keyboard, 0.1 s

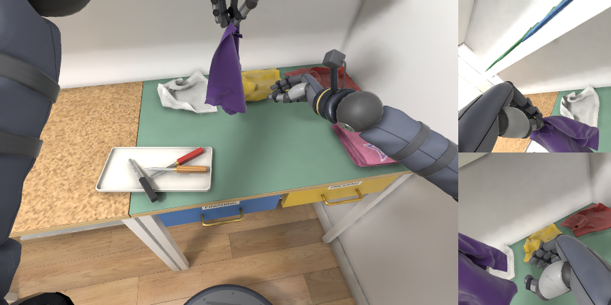R 115 354 470, -79 50 35, 41 0 91, 19, tips 16 32 123, 21 66 125, 4 67 125, -12 68 121, -28 70 109. L 8 181 483, -26 94 22, 71 34 -61, 0, tips 14 -40 125, 19 -53 126, 4 -50 125, -12 -47 122, -28 -49 109. Base. Head 5 52. Camera 1344, 0 79 62, 100 0 0

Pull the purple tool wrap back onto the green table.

R> a7 f1 w5 q1 z3 thumb -1 -9 3 index 0 4 2 middle 0 3 1
